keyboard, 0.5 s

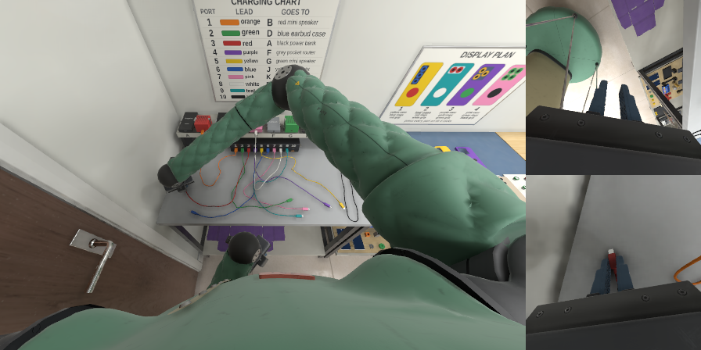R -370 733 458, -20 91 36, 87 -1 49, 12. L -5 738 148, 22 97 8, 64 -21 74, 21. Base. Head -9 54. Camera 1550, 0 82 58, 100 0 0

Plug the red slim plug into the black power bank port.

R> a5 r87 w68 e13 x11
